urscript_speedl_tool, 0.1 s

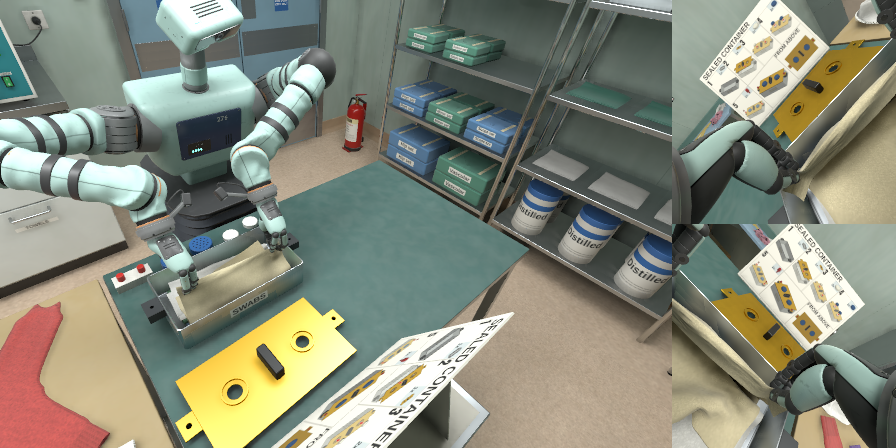R -255 562 454, 0 100 -1, 65 -1 -76, 0, tips 13 33 103, 19 42 105, 3 42 104. L -104 573 577, 1 100 -1, -65 1 76, 0, tips 11 -27 104, 17 -36 103, 3 -37 105. Base. Camera 1517, 4 65 76, 100 -6 0

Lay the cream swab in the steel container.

speedl(in_tool([0.000, -0.056, 0.060, 0.00, 0.00, 0.00]), a=5) # right
rq_move(255) # right
set_thumb([0.000, 0.000, 0.000]) # right
set_index([0.000, 0.000, 0.000]) # right
set_middle([0.000, 0.000, 0.000]) # right
speedl(in_tool([-0.003, 0.054, 0.052, 0.00, 0.00, 0.00]), a=5) # left
rq_move(255) # left
set_thumb([0.000, 0.000, 0.000]) # left
set_index([0.000, 0.000, 0.000]) # left
set_middle([0.000, 0.000, 0.000]) # left
set_base([0.000, 0.000, 0.00])
